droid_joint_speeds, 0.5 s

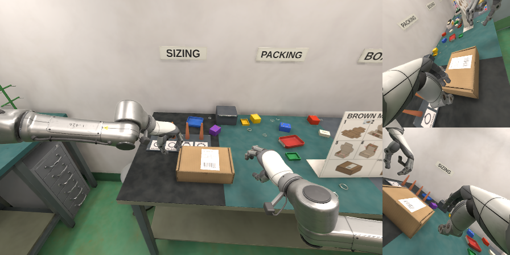R joints 45 66 -80 133 -25 -58 98, 566 -138 979, 55 21 -81, 76 29 59, 44, tips 14 21 134, 26 80 136, 7 81 135, -11 43 71. L joints 71 69 -83 122 57 -36 36, 617 163 967, 5 -5 -100, -68 73 -7, 31, tips 15 -27 134, 25 -74 135, 7 -74 136, -11 -43 71. Torso joints 735. Base. Head 9 37. Camera 141 13 1448, 79 12 -60, 15 -99 0

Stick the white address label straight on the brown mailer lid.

done
